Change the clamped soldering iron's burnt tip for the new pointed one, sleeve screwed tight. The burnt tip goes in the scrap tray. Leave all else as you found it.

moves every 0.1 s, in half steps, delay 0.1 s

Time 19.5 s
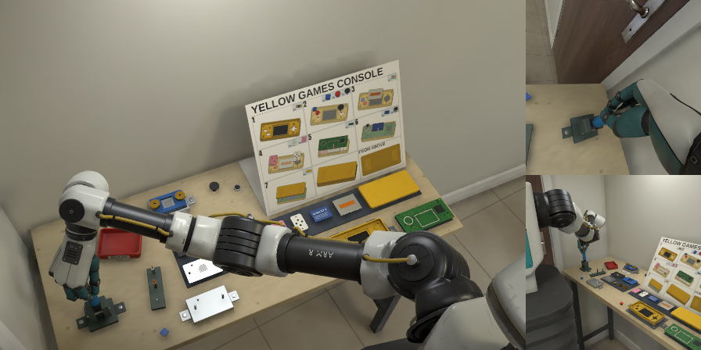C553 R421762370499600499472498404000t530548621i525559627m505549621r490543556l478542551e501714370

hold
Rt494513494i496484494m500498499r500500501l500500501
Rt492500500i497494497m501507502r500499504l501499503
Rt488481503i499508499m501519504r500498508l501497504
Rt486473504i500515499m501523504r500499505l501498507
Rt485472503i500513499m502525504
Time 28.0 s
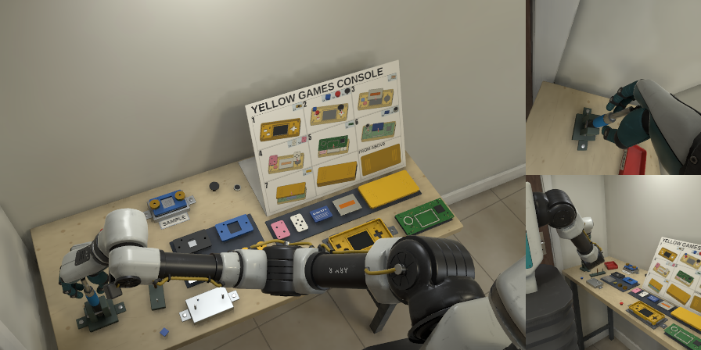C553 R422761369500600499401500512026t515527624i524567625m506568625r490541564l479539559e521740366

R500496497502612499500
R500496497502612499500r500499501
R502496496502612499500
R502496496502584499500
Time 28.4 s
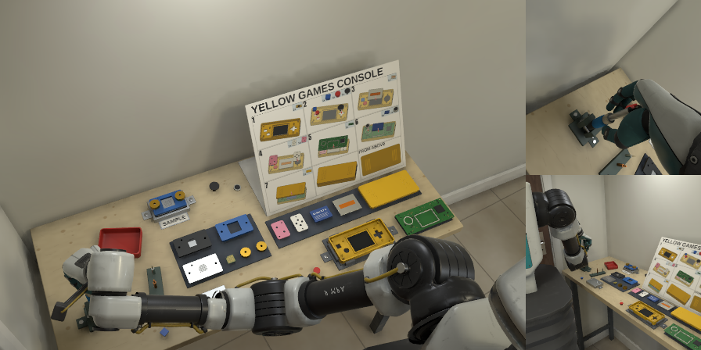C553 R422761369499600499437500578026t515527624i524567625m506568625r490540566l479539560e514739348

R502496496502544499500
hold
R504496499
hold
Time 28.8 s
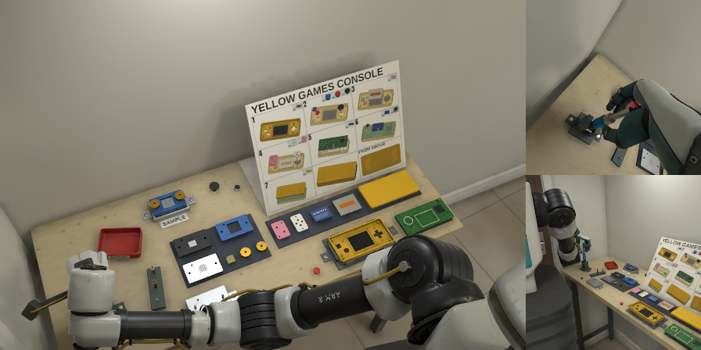C553 R422761369500600500454500589026t515527624i524567625m506568625r490540566l479539560e511736344

Rt500504500i500495500m500495500
hold
Ri500495500m500495500
Rt500503500i500495500m500495500
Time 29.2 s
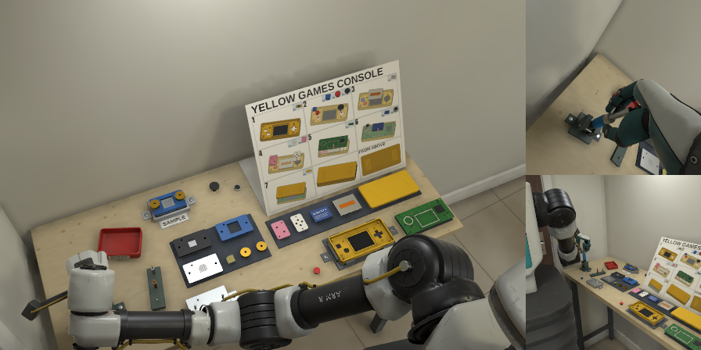C553 R422760369500600500454500589018t515530624i524563625m506563625r490540566l479539560e511736344

Rt500503500i500495500m500495500
Ri500499500m500495500
Rt500503501
Rt500503500m500500499
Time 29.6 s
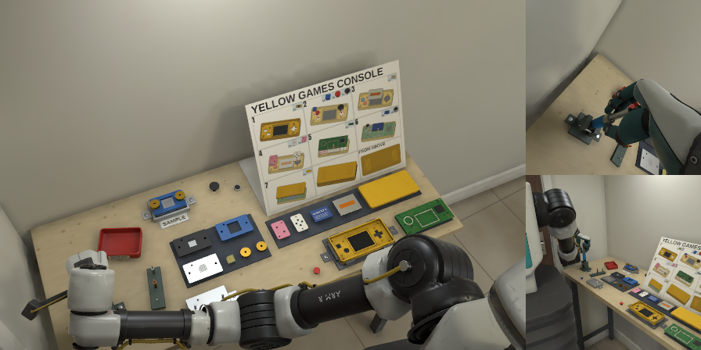C553 R422760369500600500454500589012t515533624i524561626m506559626r490540566l479539560e511736344

R503496497500490500500t500502499i499497499m500497498
R503498497500452500500t500507497i499493498m500494497r500501498l500500498
R503498500500412500500t501512495i498490497m500491496r500500497l501500497
R504496499500392500500t501513495m500491496
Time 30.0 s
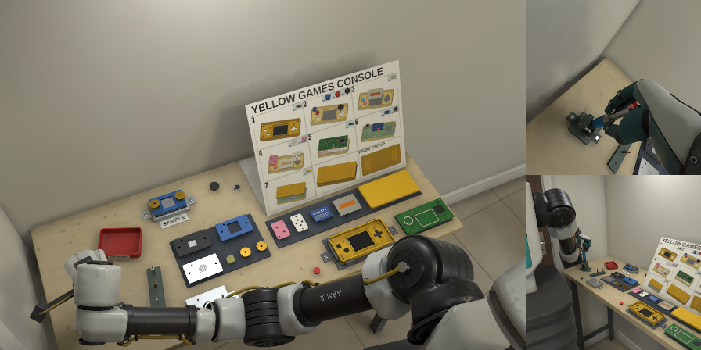C553 R422761369500600500429500571009t516534624i524559625m506558625r490540564l479539558e515739350

R504496499500388500500r500500497l501501497
R503496497500388500500m499492497r500500497
R503496497498388501500t499512496l500500498
R503496497498390501500r500500497l500500498
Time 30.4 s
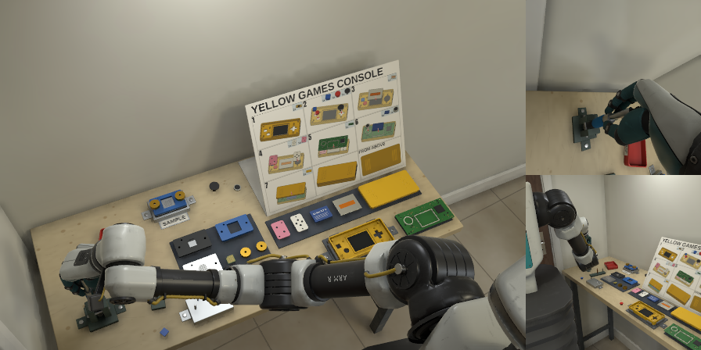C553 R422761369501600501400501500009t516535623i524559625m506557625r491540561l479540555e521739368

R504496499498392501500
R504496499497396500500r499501497l500501498
R503496497497398500500
R503498497499408498500
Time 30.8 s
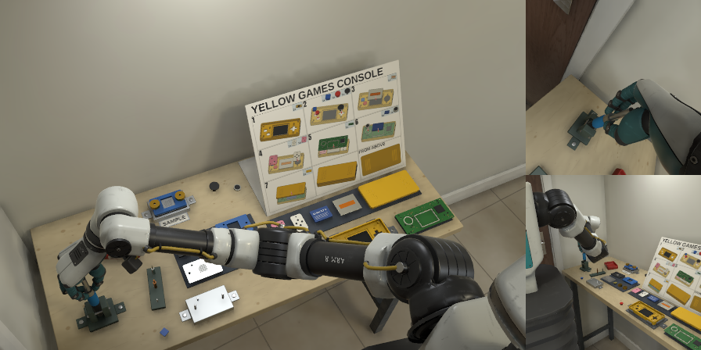C553 R422761369500600501426500433008t516535623i523559625m505557625r490541558l479541553e515729376

R502498499500420500500r500501499l500501499
R503498500500432500500
R504496499500446500500t499511497i499494498m500495498r500501499l500501499
R504496499500468500500t499509497i499495498r500501499
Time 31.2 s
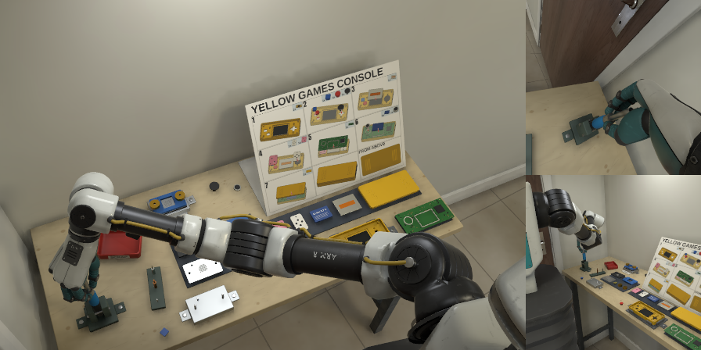C553 R421761370500600500466500406008t516534623i523558625m505557625r490542557l478542552e502716370

Rm501496498
Rr500501499
Rt499510497m500495498
R506496498500502500500t499509498m500495498
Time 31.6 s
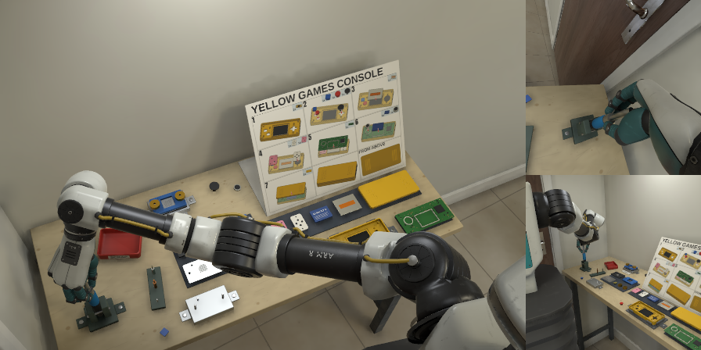C553 R421761370500600500471500404009t515534623i523559625m506558625r490543556l478542551e501714369

R505496496500504500500t500503499i500498499m500498499
R503498497500510500500t500499500i500501500m500501500
R504498499500532500500t501497500i500503500m500503500
R504496499500556500500t500496500i500505500m500505500
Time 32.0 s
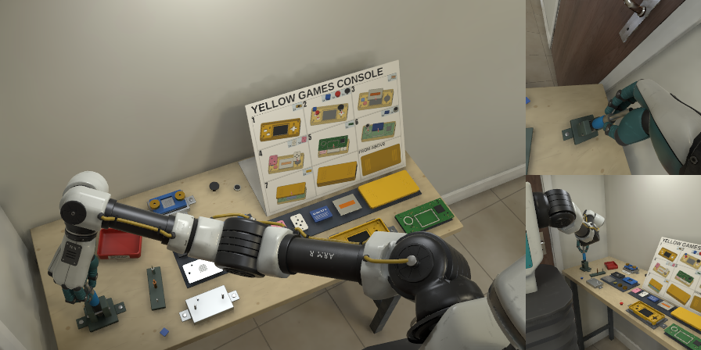C553 R421761370500600500462500408013t515532624i524560625m506559625r490543556l478542551e504718371

R504496499500572500500t500493500i500508500m500510500r500498503l500500502
R503496497500584500500t500496500r500498506l501498505
R503496495500592500500i500503500m500504500r500499505l500499503
R503496495501600502500r500500503l501498505
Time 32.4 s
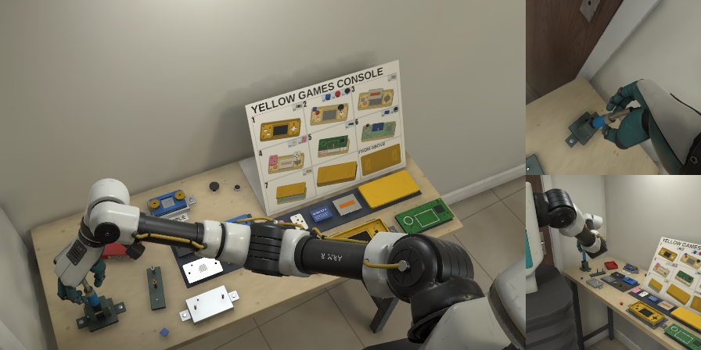C553 R422761370501600500418501443026t515527624i524568625m506568625r490541561l478540555e517730376

R502496496501604502500r500500502
R502496496500606500500r500500502
R502496496500608500500t500499500r500500502l500500502
R502496496501610502500r500500502
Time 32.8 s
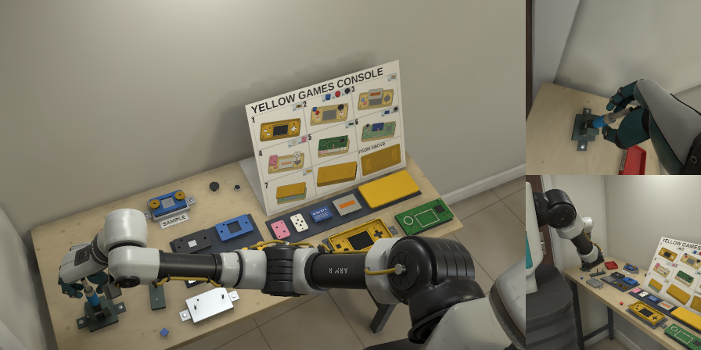C553 R422761369501600499401501512026t515527624i524567625m506568625r490541563l479539558e521740366

R500498497503612500500r500500502
R500498497502610499500
R502496496502612499500r500499501
R502494496502586499500
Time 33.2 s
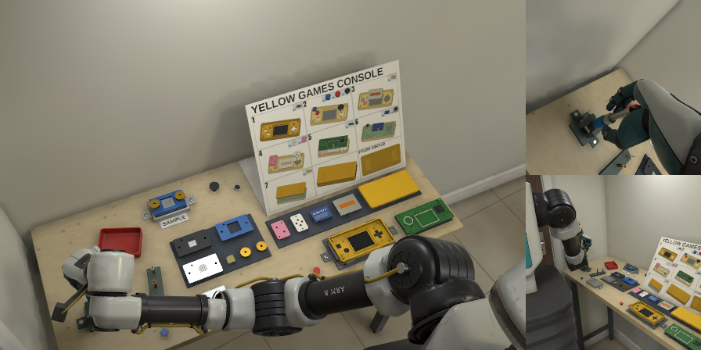C553 R422761369499600499438500578027t515526624i524567625m506568625r490541565l479539559e514739348

R502494496502542499500r500500501
R504496499502512499500
hold
hold
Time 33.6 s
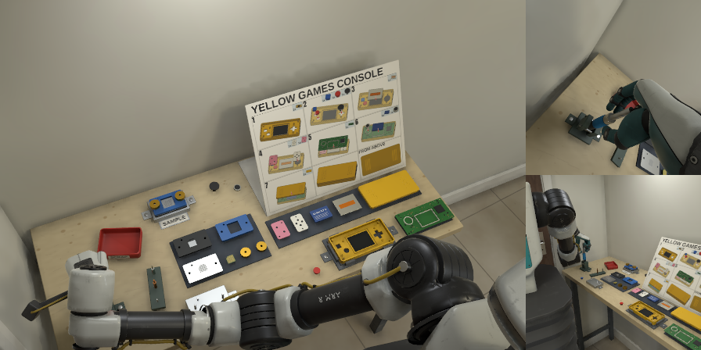C553 R422761369500600500453500589027t515526624i524567625m506568625r490540566l479539559e511736344

R500496497t500503500i500496500m500495500
hold
Rm500495500
Rt500502500i500496500m500495500
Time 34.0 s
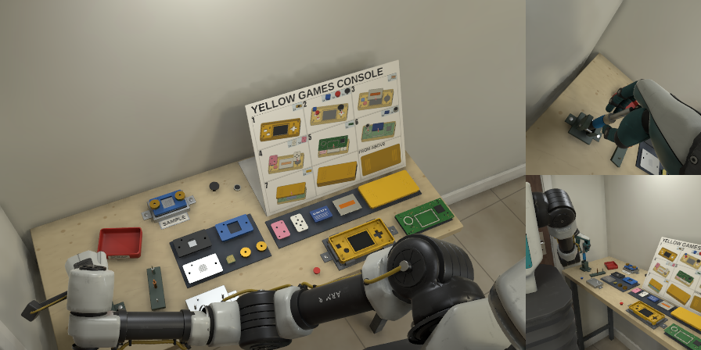C553 R422761369500600500453500588020t515529624i524564625m506563625r490540566l479539559e511736344

Rt500502500m500495500
Rt500503501i500496501m500495500
Ri500496501m500501500
Rt500504500i500495500
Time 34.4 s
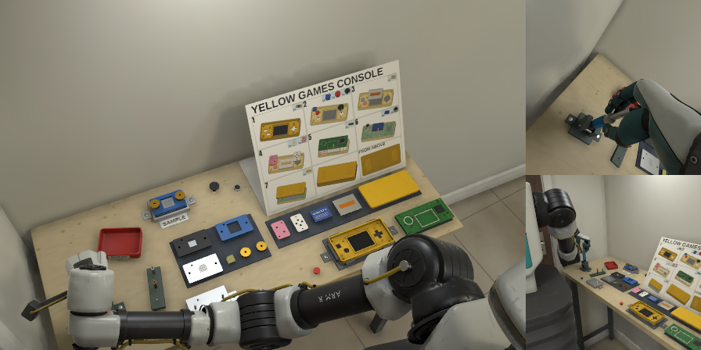C553 R422761369500600500453500588014t515531625i524560626m506560626r490540566l479539559e511736344

Rt500505500i500499499
Rt500505500
R503496497500490500500t500503499i499495499m500497499
R503496500500452500500t501507497i498491498m500494498r500500498l500500498
R504496502500414500500t501509496i498490497m500493497r500500497l501500497
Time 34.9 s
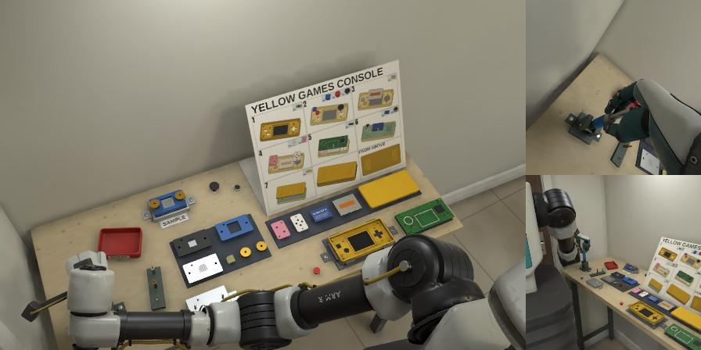C553 R422761369500600500448500586011t515534625i524559626m506561626r490540566l479539559e513738346

R506496501500392500500t501510497m500495498
R504496499500386500500t501512496r500500497l501501497
R504496499500386500500t501513496i498491497m500495498r500500497
R504496499498388501500t501515495i498490497l500500498
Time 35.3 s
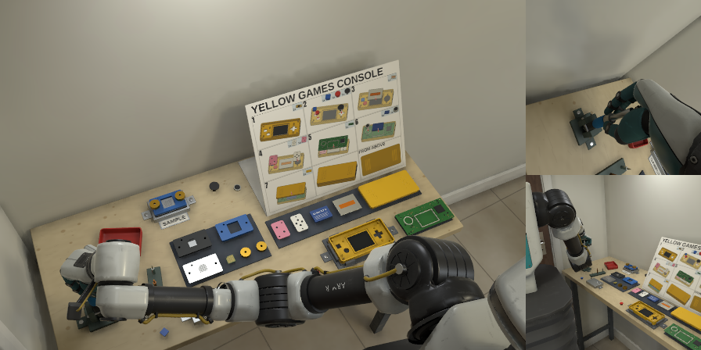C553 R422761369501600501404501529009t516535624i524557626m506559625r490540562l479540556e520740363

R504496499498390501500m500494497r500500497l500500498
R503494500498392501500t501514495l500500498
R503494500498394501500r500500497l500501498
R503494500497396500500
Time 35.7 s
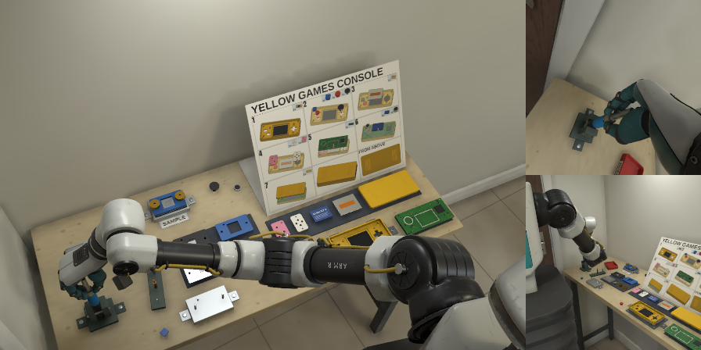C553 R422761369500600501411501455008t515535624i524557626m506559625r491540559l479540553e518732376

R503494500497408500500
R502494499500422500500r499501499l500501499
R502494499500432500500
R502494499500446500500
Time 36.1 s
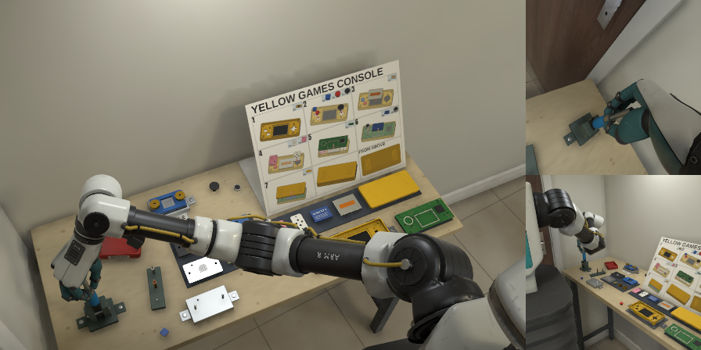C553 R422761370500600500452501412008t515535624i524557626m506559625r490541557l478541552e505719372

R503494497498468501500r500501499l500500499
hold
hold
Rt500509497i498493497m500497499r500502499
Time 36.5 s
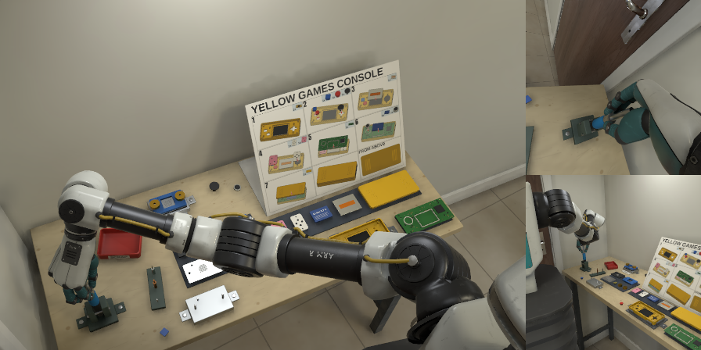C553 R422761370500600499471499404008t516535624i524557626m506559625r490542556l478542551e501714369

hold
hold
Rt501510497
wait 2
R503494497500504500500t500506499i499496499m500498500
R502494499500512500500t500501500i500499500m500499500
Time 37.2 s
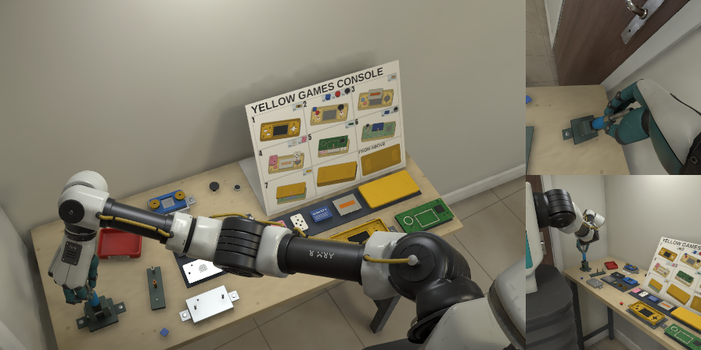C553 R422760369500600500470500405010t515534624i524557626m506559625r490543556l478542551e501715369

R503494500503536500500t500498500i500502500m500502500
R503494500503558500500t500496500i500504500m500504500
R504496499500572500500t500493499i500510499m500508499r500499502l500499501
R503496497498584501500t500494500i500510499m500506500r500498504l500499503
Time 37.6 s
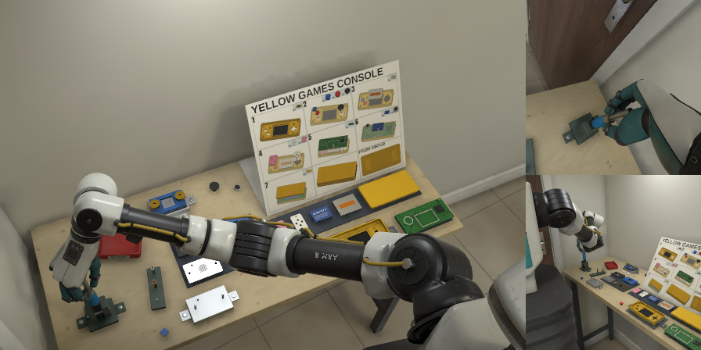C553 R421760370500600501439501421019t515530624i524563626m506564625r490543556l478541551e511725375

R505498496498594501500t500497500i499507499r500497505l501498506
R505498496500600500500i499501500r500499506
R503498495500602500500l500500502
R502496493500606500500r500501503l500500502
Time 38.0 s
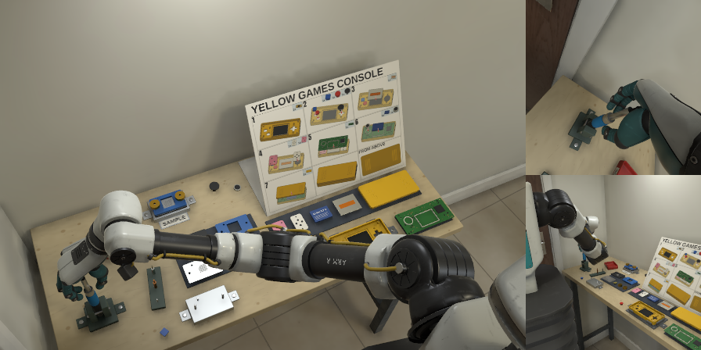C553 R422760370500600500403500476026t515526624i523568625m506567625r490541563l478540556e521736373

R502496496500610500500i500499500r500500502
R500498497500612500500r500500502
R500498497502612499500l500500502
R502498496502612499500r500499501
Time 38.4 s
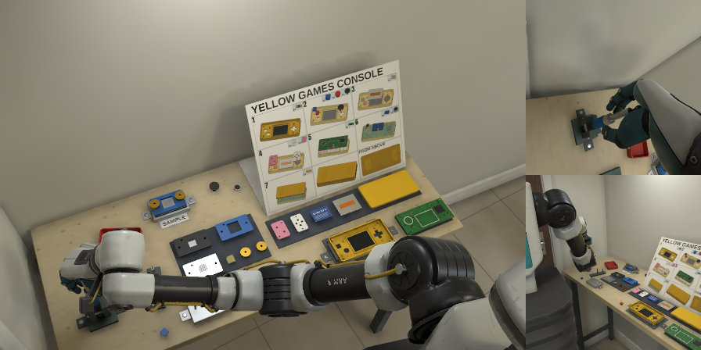C553 R422760369500600499414500551026t515527624i523567625m506567625r490541565l478539558e518741356

R502498496502610499500
R503498497503580497500l501500501
R503496497503538497500
hold
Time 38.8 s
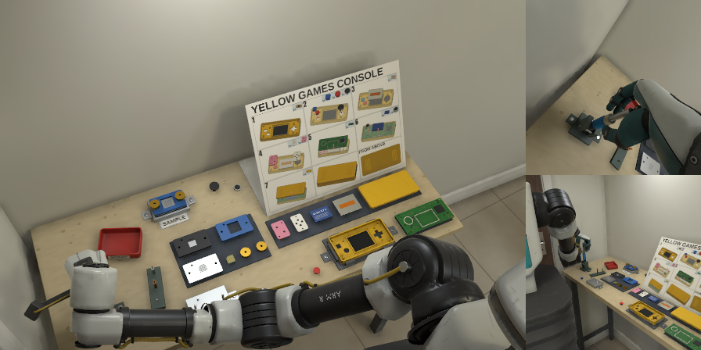C553 R421760369499600500453500588026t515527624i523567625m506567625r490540566l479539560e511736344

hold
hold
hold
hold
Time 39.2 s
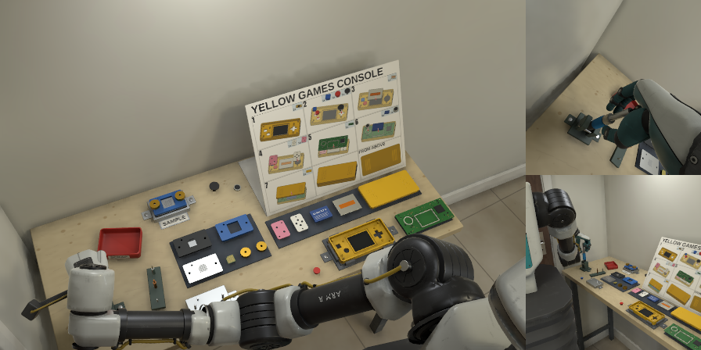C553 R422760369500600500453500588026t515527624i523567625m506567625r490540566l479539560e511736344

R502498496
hold
R502498499
hold
hold
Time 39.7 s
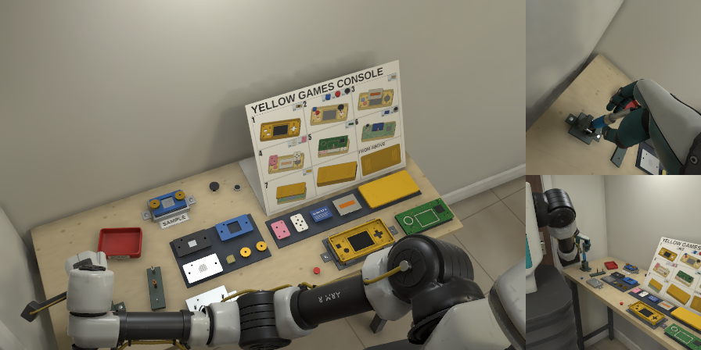C553 R421761369500600500453500588026t515527624i523567625m506567625r490540566l479539560e510736344

hold
Rt500504500i500496500m500495500
hold
Rt500504500i500496500m500495500
Rt500503500i500496500m500495500
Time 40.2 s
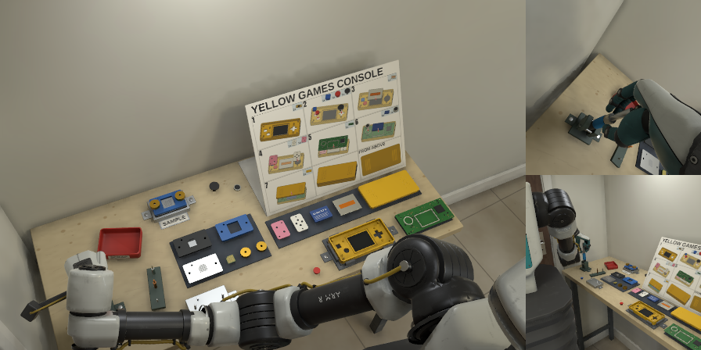C553 R421761369500600500453500588018t515530624i523563625m506562625r490540566l479539560e510736344

Rt500503500i500496500m500495500
Rt500503500i500495500m500499500
R503496497t500504500i500495500
Rt500499500i500495500m500501499
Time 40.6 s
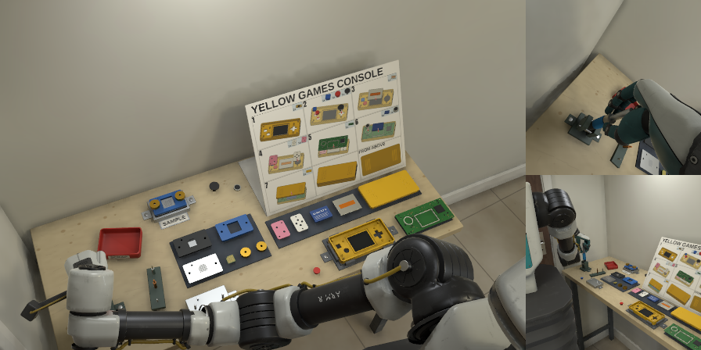C553 R421760369500600500453500588012t515533624i524559626m506561626r490540566l479539560e510736344

R503496497500488500500t500503499i500499499m500496499
R503498497500448500500t500508497i499497498m500493497r500501498l500500498
R504496499500410500500i499496498m500494498r500500497
R504496499498392501500t500509498m500494498l501500497
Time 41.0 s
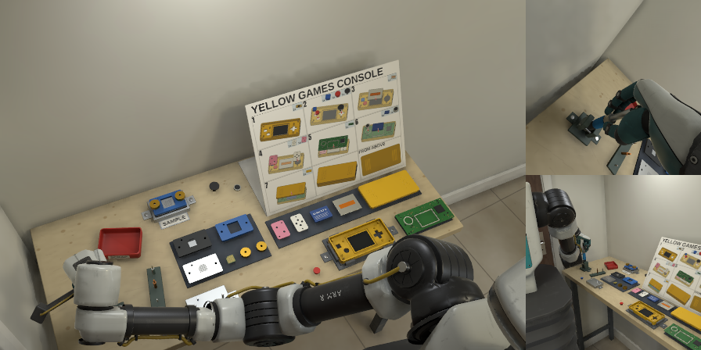C553 R421761369500600500428500569010t516534624i524558625m507560625r490540564l479539558e515740350

R503496500498388501500t500510497i499495498m499494498r500500497
R503496500500388500500t500512496i499494498m499493497r500500497l501500498
R502496499500388500500t500514496i498493498m499492497r500500497l500500498
R502496499498390501500r500500497l500500498
